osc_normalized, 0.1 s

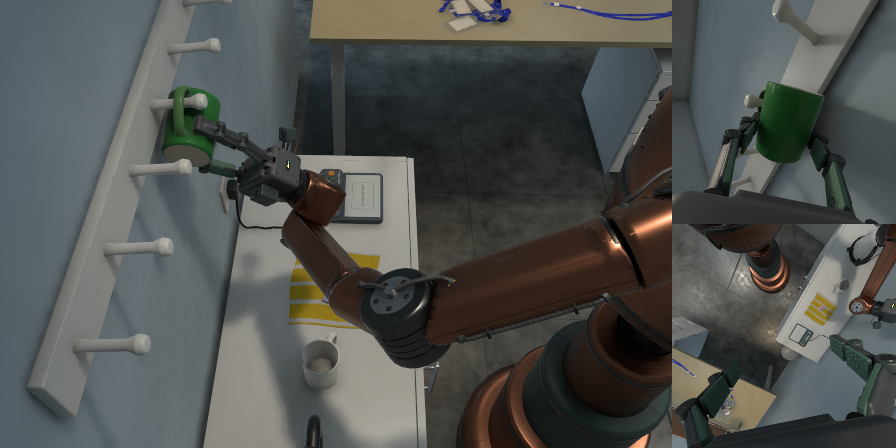R 509 48 1621, 0 0 -100, 0 100 0, 138. L 641 568 1414, 40 60 70, 61 39 -69, 76. Camera 15 833 2076, 44 -39 -81, -68 -73 -2

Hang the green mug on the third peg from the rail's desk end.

[0.000, 0.000, 0.000, 0.000, 0.000, 0.000, -1.00, 0.000, 0.000, 0.000, 0.000, 0.000, 0.000, 0.13]
